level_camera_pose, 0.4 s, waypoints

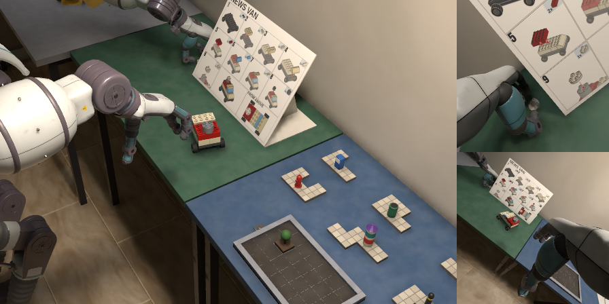R -152 858 966, 0 100 0, 75 0 66, 119, tips 21 -14 152, 30 130 154, 6 130 155. L -73 1092 1661, -1 100 1, -92 0 -39, 28, tips 24 -25 135, 24 -91 136, 8 -54 93. Camera 1103, 1 67 74, 100 -2 0
R462714492500600500575500566119t500500500i500500500m500500500 L482773665499600501408500461028t500500500i500500500m500500500

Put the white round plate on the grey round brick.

L482777665499600501408500461014t500491499i501511499m500501500
